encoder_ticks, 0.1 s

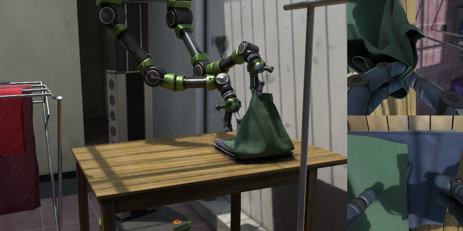R joints -37 31 61 -38 -65 -117, 623 109 908, 9 2 -100, -96 28 -9, 73, tips 0 -46 146, 12 44 147, -12 45 146. L joints -5 35 80 23 -58 159, 780 98 1095, 31 -19 -93, 84 -40 36, 0, tips 0 6 146, 12 -8 147, -12 -9 147. Torso joints 713. Base. Camera 1917 -1273 1328, -77 61 -18, 62 78 -1
1622,2400,2741,1621,1307,714,73,0,-46,146,12,44,147,-12,45,146,1987,2444,2964,2306,1387,3854,0,0,6,146,12,-8,147,-12,-9,147,713,0,0,2048

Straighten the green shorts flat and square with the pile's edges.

1624,2444,2640,1615,1353,735,74,0,-46,146,12,45,147,-12,45,146,1986,2442,2966,2306,1386,3855,0,0,-13,136,12,7,141,-12,6,141,713,0,0,2048
